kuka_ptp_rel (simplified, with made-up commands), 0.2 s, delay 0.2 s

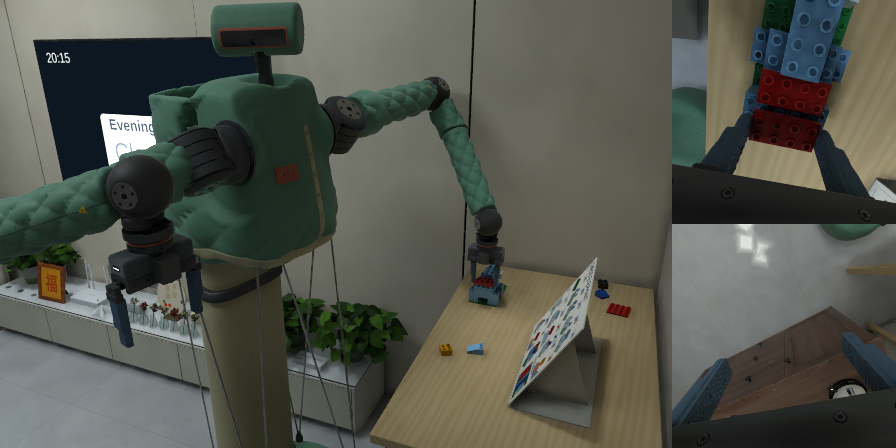R joints -56 76 74 129 95 -108 27, 440 -594 538, 0 0 -100, 0 100 0, 110. L joints 50 97 -101 118 65 -45 -45, 353 637 87, 0 0 -100, 97 24 0, 63. Torso joints 850. Base. Camera 1145 -990 970, -62 70 -35, 76 65 -4

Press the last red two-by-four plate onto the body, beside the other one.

L: PTP_REL {A1 -0.09, A2 -0.02, A3 -0.03, A4 -0.27, A5 0.15, A6 0.21, A7 -0.27}
L: GRIP(52.8)
